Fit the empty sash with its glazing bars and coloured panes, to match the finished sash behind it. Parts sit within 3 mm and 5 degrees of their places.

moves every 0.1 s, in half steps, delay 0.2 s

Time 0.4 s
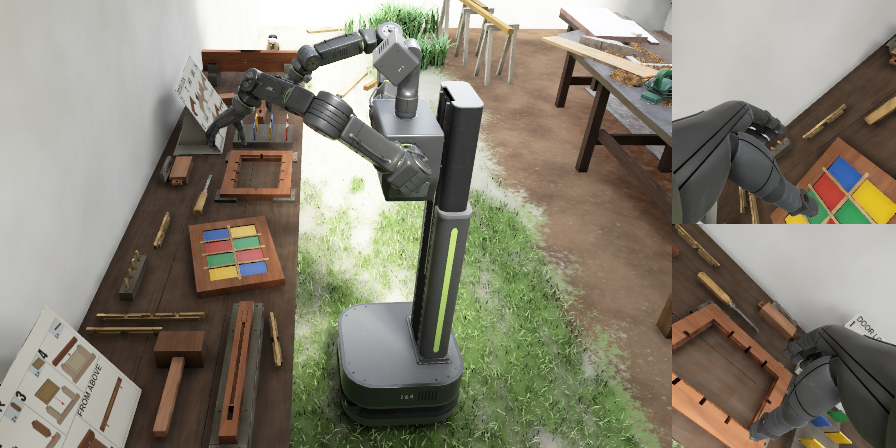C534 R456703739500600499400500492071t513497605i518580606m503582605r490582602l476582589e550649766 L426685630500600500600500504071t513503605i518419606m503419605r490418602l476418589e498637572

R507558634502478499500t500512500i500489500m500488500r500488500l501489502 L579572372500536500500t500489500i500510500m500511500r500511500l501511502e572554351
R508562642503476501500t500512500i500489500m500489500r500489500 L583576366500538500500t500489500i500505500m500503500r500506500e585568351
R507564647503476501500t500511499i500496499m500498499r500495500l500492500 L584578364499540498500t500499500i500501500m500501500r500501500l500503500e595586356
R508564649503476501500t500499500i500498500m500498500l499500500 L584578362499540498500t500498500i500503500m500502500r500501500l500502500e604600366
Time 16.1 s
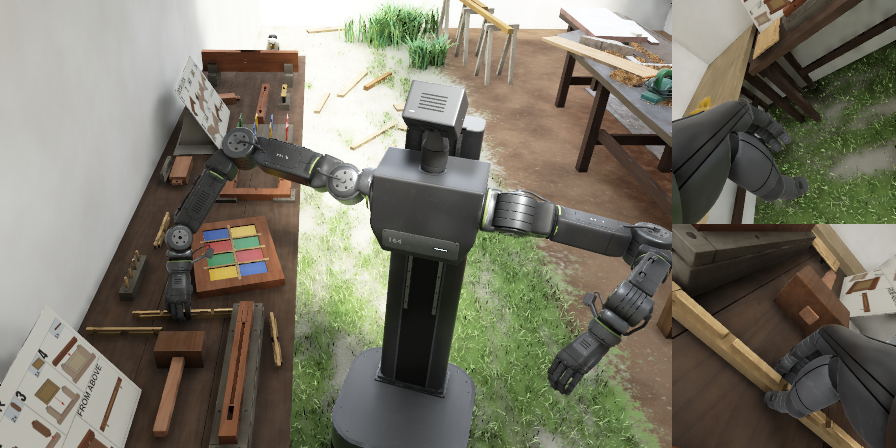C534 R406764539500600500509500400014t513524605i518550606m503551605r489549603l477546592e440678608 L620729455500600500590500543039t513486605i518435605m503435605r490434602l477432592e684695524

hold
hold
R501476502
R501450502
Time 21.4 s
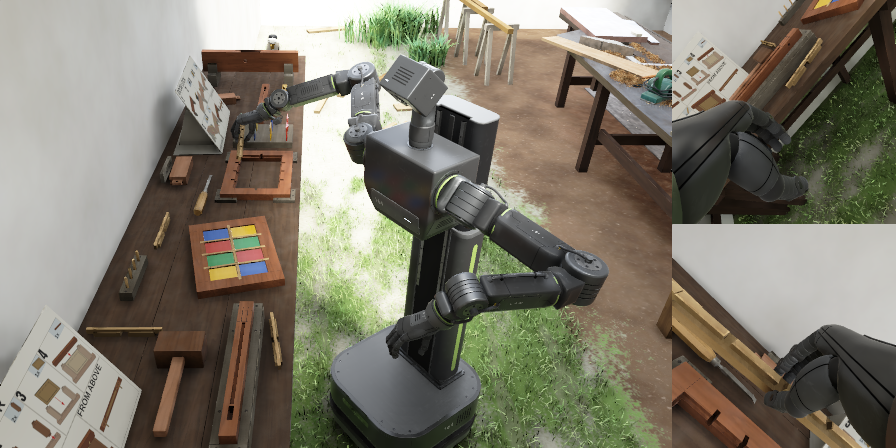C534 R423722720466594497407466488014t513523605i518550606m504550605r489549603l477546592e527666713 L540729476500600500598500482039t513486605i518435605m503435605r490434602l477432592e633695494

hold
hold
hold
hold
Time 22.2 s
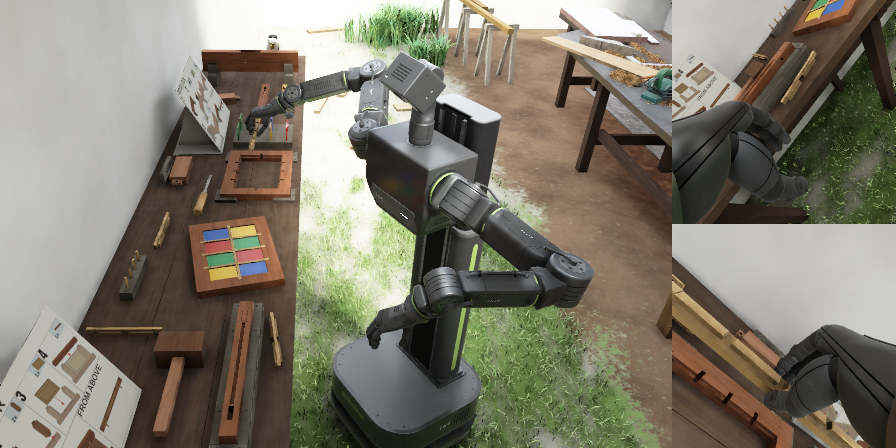C534 R431722731466594499406466494014t513523605i518550606m504550605r489549603l477546592e536666719 L532729481500600500597500476039t513486605i518435605m503435605r490434602l477432592e625695493

R504598494
R504620494t499511497m500498499r501496498
R506628494498498501500
R504616494
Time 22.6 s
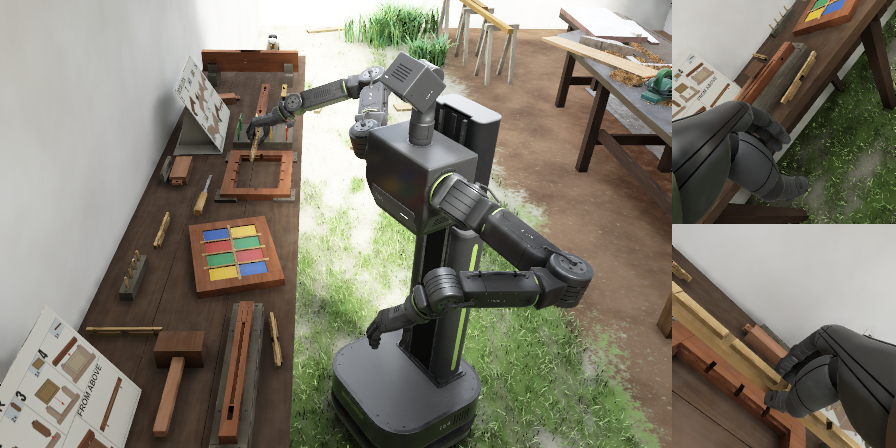C534 R432733730466594498406466493014t513523605i518550606m504550605r489549603l477546592e536672721 L532729481500600500597500476039t513486605i518435605m503435605r490434602l477432592e625695493

R504598494r500498499
R503574497
R501554497
R501532497
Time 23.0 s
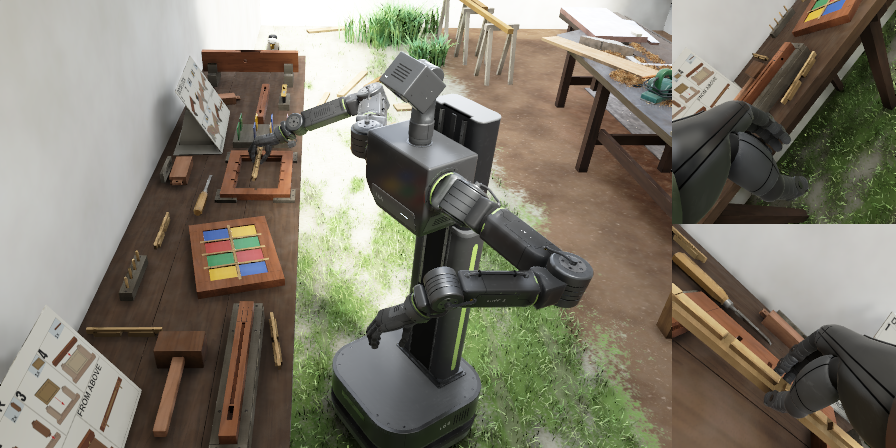C534 R432751730465594497406465493014t513523605i518550606m504550605r490549602l477546592e535687722 L532729481500600500597500476039t513486605i518435605m503435605r490434602l477432592e625695493

hold
hold
hold
hold
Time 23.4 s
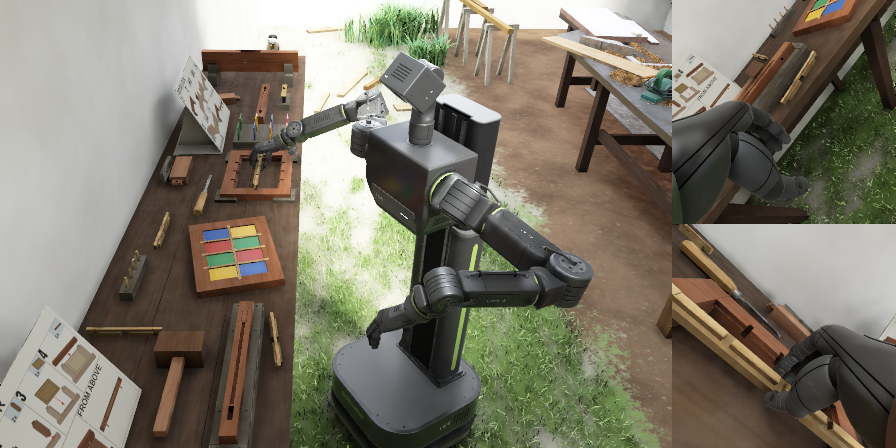C534 R432757729466594497406466493014t513523605i518550606m504550605r489549602l477546592e535692722 L532729481500600500597500476039t513486605i518435605m503435605r490434602l477432592e625695493

R502500499498498501500
R503504501496498501500
R503506501
hold
R500504500
R500504500
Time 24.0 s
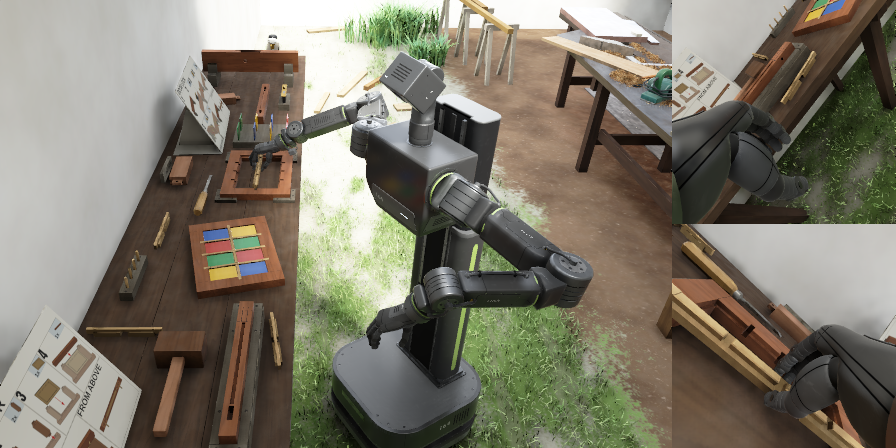C534 R433757729465594495407465493014t513523605i518550606m504550605r489549602l477546592e535694722 L532729481500600500597500476039t513486605i518435605m503435605r490434602l477432592e625695493

R500506500e496500501
R500508500
R501508502
hold
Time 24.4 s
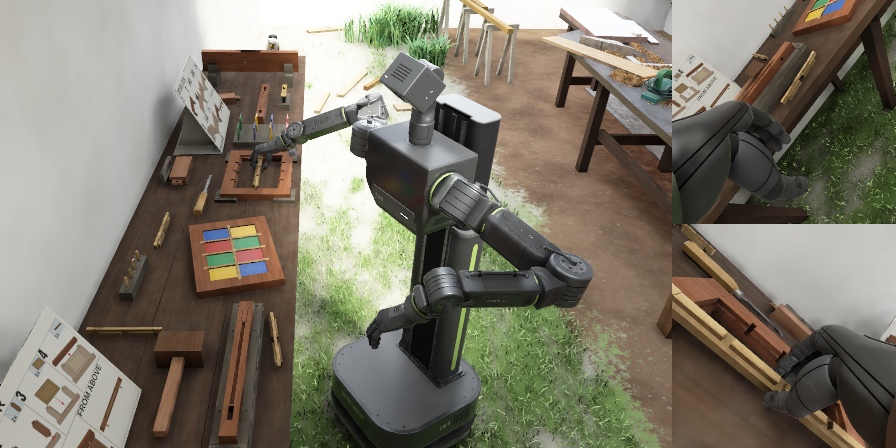C534 R432758729465594495407465493014t513523605i518550606m504550605r489549602l477546592e535695722 L532729481500600500597500476039t513486605i518435605m503435605r490434602l477432592e625695493

R501502504
hold
R501502504
R503502501
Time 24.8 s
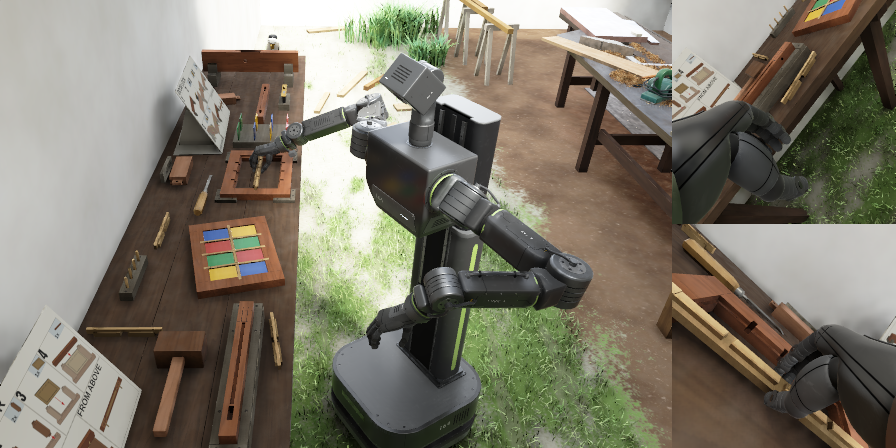C534 R432759730465594495407465493014t513523605i518550606m504550605r489549602l477546592e535696722 L532729481500600500597500476039t513486605i518435605m503435605r490434602l477432592e625696493

R504502499499500496500
R506502498499500492500
R502502499500500479500
R497500499502498466500
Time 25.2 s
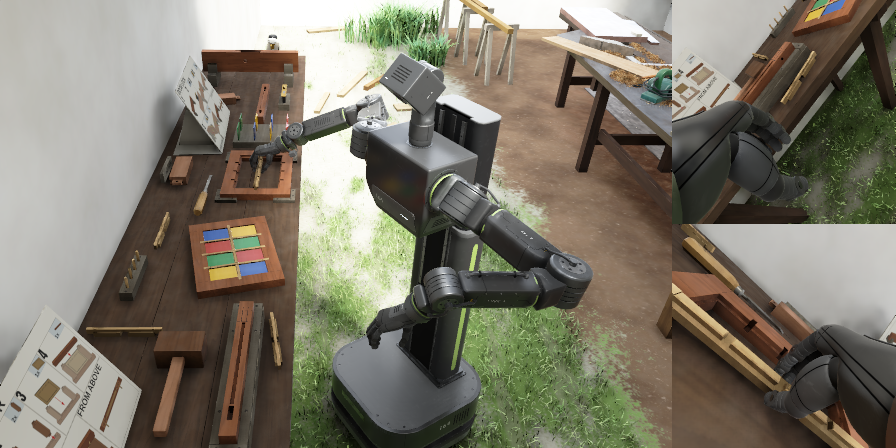C534 R433759730466594495407465493014t513523605i518550606m504550605r489549602l477546592e535696722 L532729481500600500597500476039t513486605i518435605m503435605r490434602l477432592e625696493

R494502500502498455500
R491504499501500451500
R493506498502500460500
R495504497
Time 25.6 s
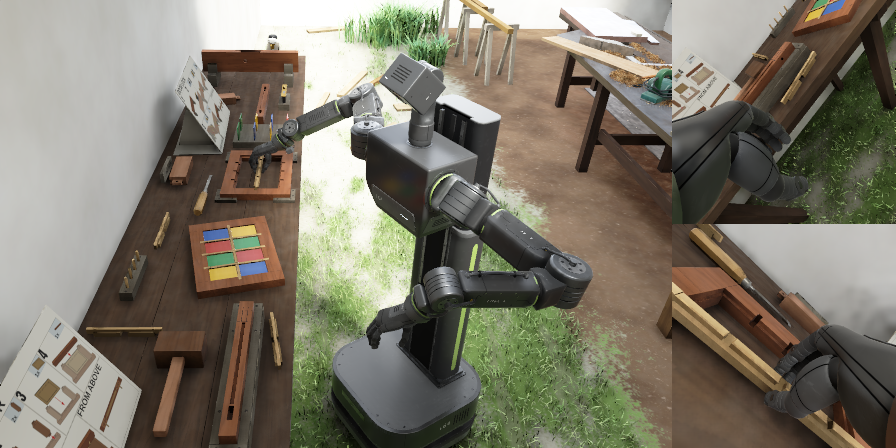C534 R433760730480598495403479492014t513524605i518550606m504550605r489549602l477546592e527686723 L532729481500600500597500476039t513486605i518435605m503435605r490434602l477432592e625696493

R497502499500500487500
hold
hold
hold
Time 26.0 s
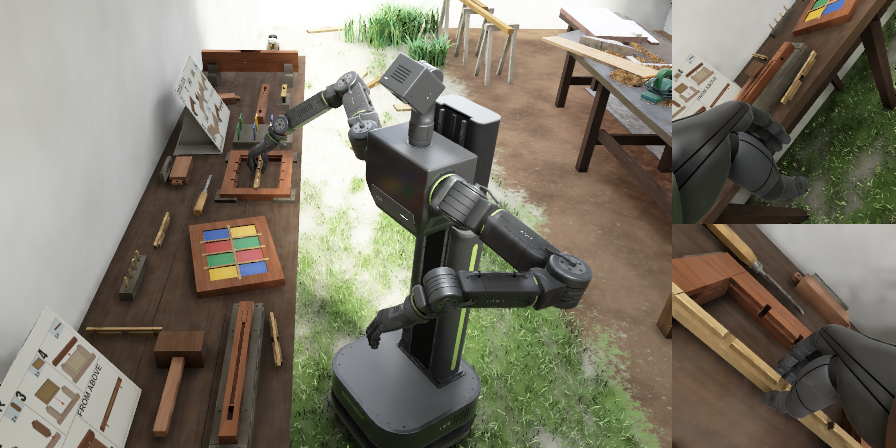C534 R433761730497600495400497492014t513524605i518550606m504550605r489549602l477546592e517677722 L532729481500600500597500476039t513486605i518435605m503435605r490434602l477432592e625696493

hold
R502500499502500499500
R500506500501502497500
R500510500
R500514500
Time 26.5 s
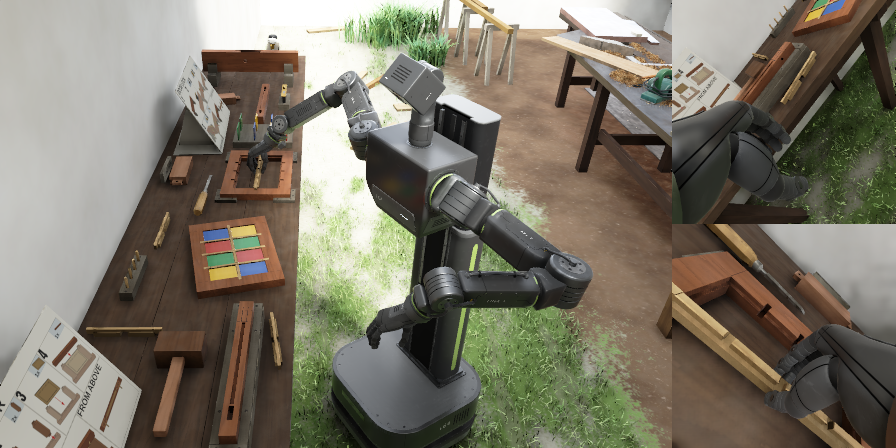C534 R432761730498600496400498492014t513524605i518550606m504550605r489549602l477546592e516677721 L532729481500600500597500476039t513486605i518435605m503435605r490434602l477432592e625696493

R502514499499500498500
hold
Rt501511498
hold
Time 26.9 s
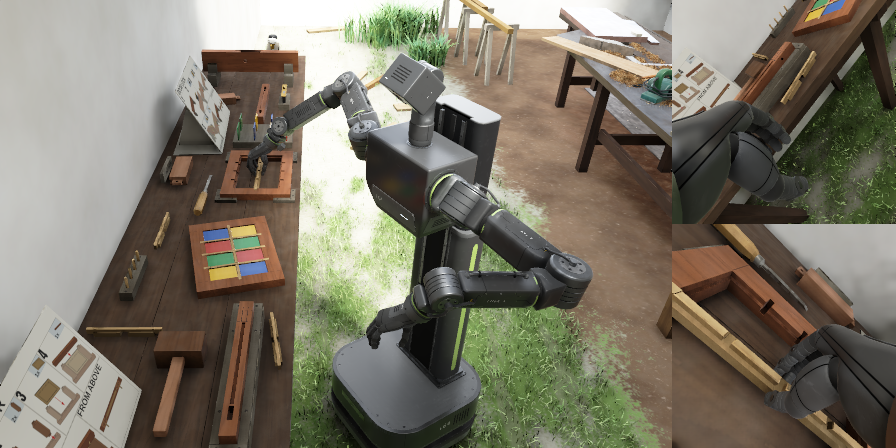C534 R432763730499600496400499493014t513523605i518550606m504550605r489549602l477546592e515678721 L532729481500600500597500476039t513486605i518435605m503435605r490434602l477432592e625696493

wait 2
Rt500507498i500496498r500498499
Rt500502500i500499500m500499500r500499500
Rt500499500i500501500m500501500r500501500l500501500
Rt500499500i500501500m500502500r500502500l500502500
Rt500498500i500502500m500503500r500503500l500503500
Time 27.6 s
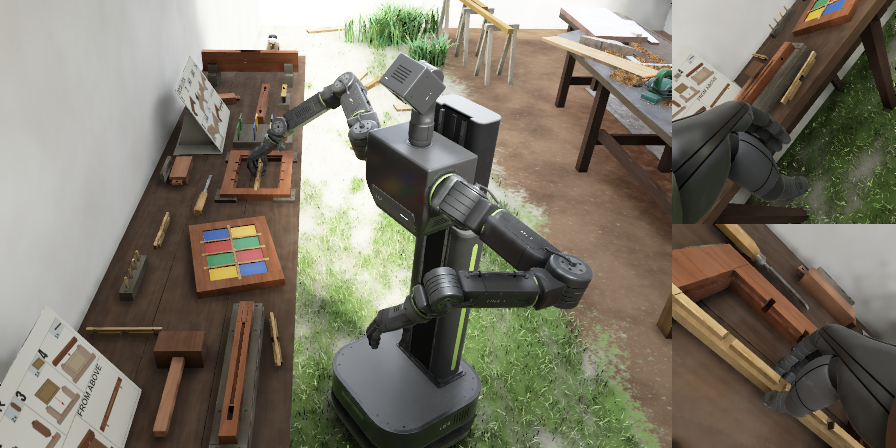C534 R433763730500600496400499492016t513522606i518551606m504551605r489550602l477546592e515678721 L532729481500600500597500476039t513486605i518435605m503435605r490434602l477432592e625696493

Rt500498500i500503500m500503500r500503500l500503500
Rt500495499i500509499m500507500r500508500l499508500
Ri500509499m500507500r500509500l499513500
Rt500498499i500506499
hold
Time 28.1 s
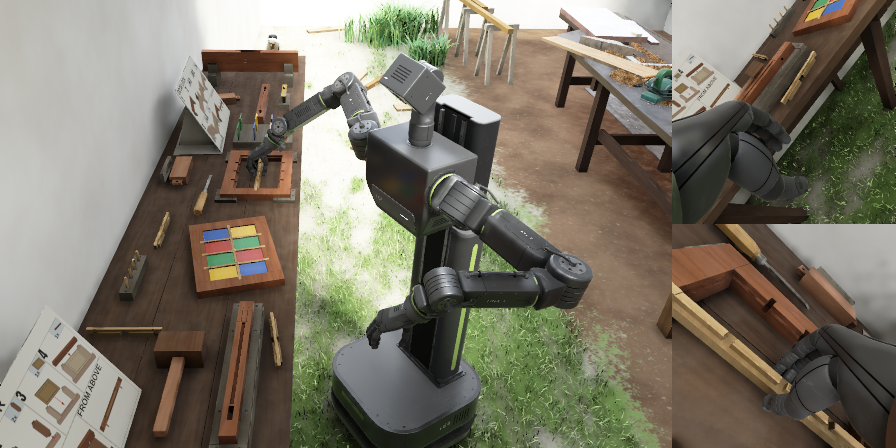C534 R433763730500600496400499492025t513519605i518556606m504556605r489555602l477552592e515678721 L532729481500600500597500476039t513486605i518435605m503435605r490434602l477432592e625696493

Rt500501500l500503500
hold
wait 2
R501480502t500496500i500504500m500504500r500504500l500504500 L482502508500496500500t500497500i500504500m500504500r500504500l500504500
R501458502t500495500i500505500m500506500r500505500l500506500e506470498 L459506517500492500500t500490499i500505500m500503500e477466480
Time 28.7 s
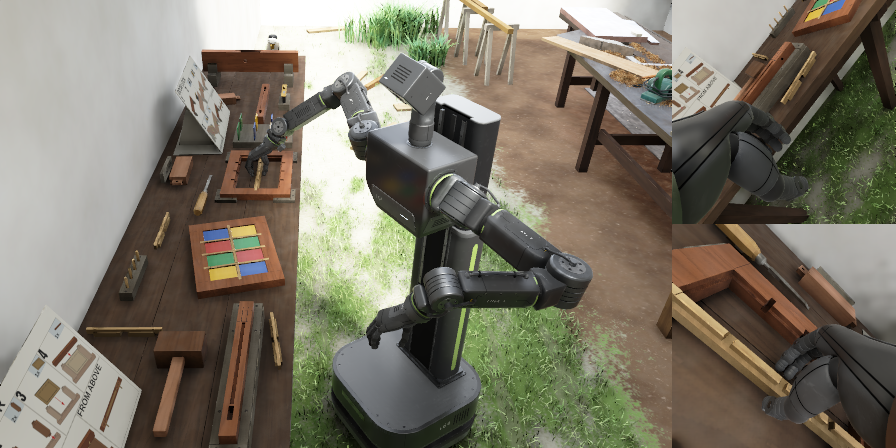C534 R433763730500600496400499492030t513518605i518560605m504560605r489561602l477562592e515678721 L532729481500600500597500476039t513486605i518435605m503435605r490434602l477432592e625696493

R501432502500496500500 L422512533500486500500t500498500i500502500m500502500r500502500l500501500
R500412500500490500500 L393518545500480500500t500492498i500504499m500503499r500501500l500501500
R501384496500482500500 L368522555500476500500t500502500i500501500m500501500r500501500l500501500
R502362487501472502500 L356524561501474502500i500500501e366434449
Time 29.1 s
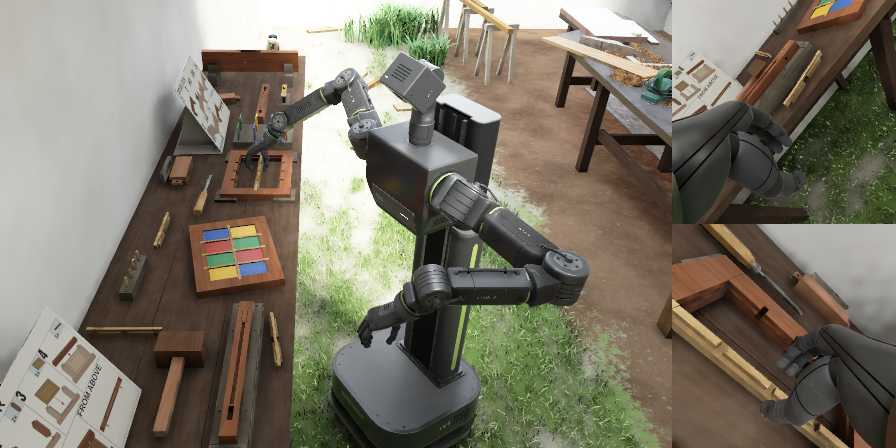C534 R433757730500600496400499492039t513514605i518565605m504565605r489565602l477567592e516675721 L525730484501600500598499481031t513481604i518438605m503437605r490437602l477435592e621692491

R504362453501460502500 L351524565499474503500t500504501i500499501e346438457
R506382414501448502500 L347524568499474504500i500499500
R508420374503442501500e515474493 L347524568499474504500
R510458348502440499500e501482496 L347524568501474504500
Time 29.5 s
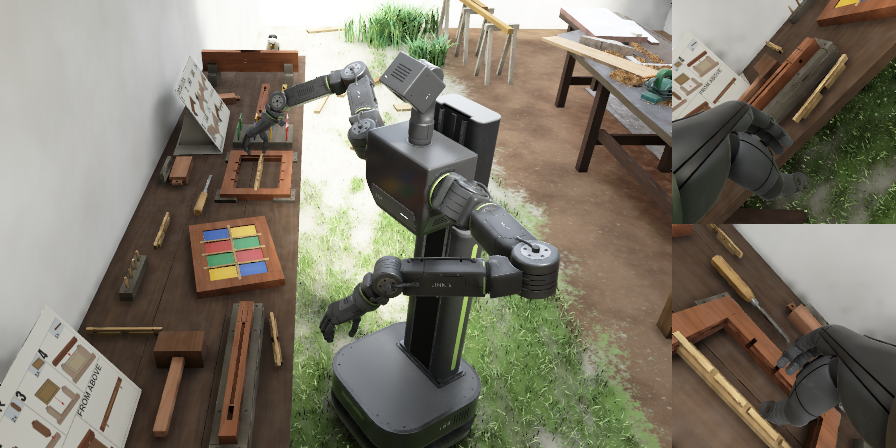C534 R432737727500600496403499477040t513513605i518565605m504566605r489566602l477568592e521668720 L504734492502600500600498494031t513482604i518439606m503438605r490438602l477436592e602680483

R511482333500440500500e486488496 L349522567501474504500
R511494326500440500500 L358524562501474504500
R513498324499440503500 L388536551499478504500
R514500321499442503500 L425550535499482503500
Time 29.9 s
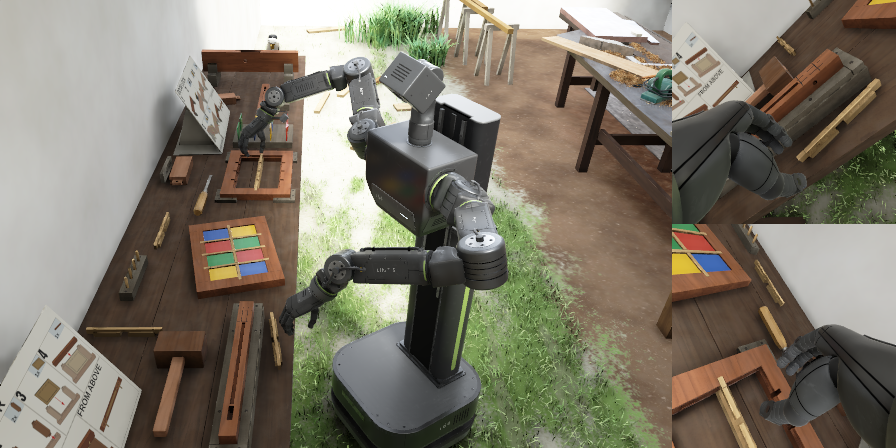C534 R433730704501600498415500447040t513513605i518565605m504566605r489566602l477568592e523665719 L480738503501600500600499508032t513483605i518438605m503438605r490438602l477436592e575674481

R514500321499442503500 L462558519
R513500319500442500500 L485556507
R513500319500442500500 L496540501
R512500322500442500500
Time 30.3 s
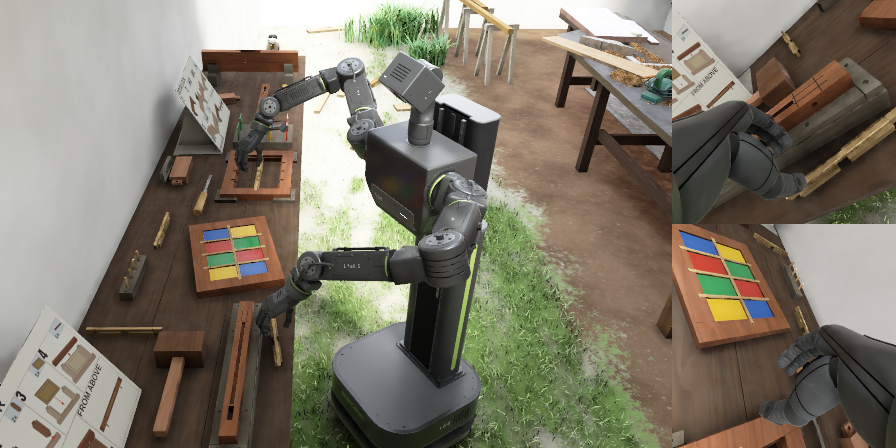C534 R435730677500600499435499424040t513513605i518565605m504566605r489566602l477568592e517665719 L468745508501600500599499517032t513483605i518438605m503438605r490438602l477436592e557676484

R512500328498444501500
R512500341499446503500
R511498370499456503500
R509498403499468503500
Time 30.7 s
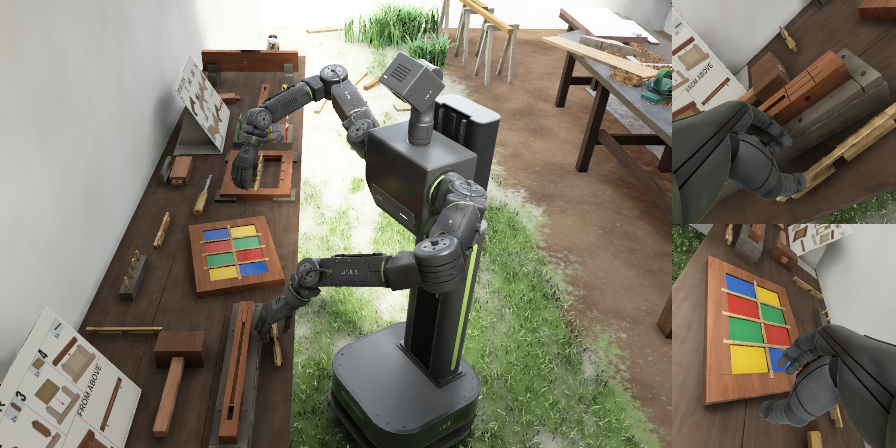C534 R436730650501600500461500408040t513513605i518565605m504566605r489566602l477568592e502670717 L467749508501600500598500518032t513483605i518438605m503438605r490438602l477436592e555679485

R507498443
R505498471500492500500
hold
hold
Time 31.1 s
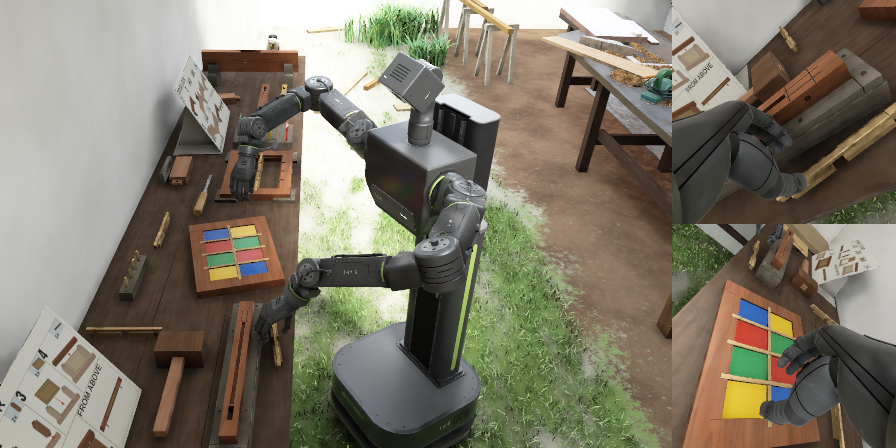C534 R437730635500600500478500402040t513513605i518565605m504566605r489566602l477568592e490678713 L467749508500600500598500518032t513483605i518438605m503438605r490438602l477436592e555679485

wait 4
R504498501
hold
hold
hold
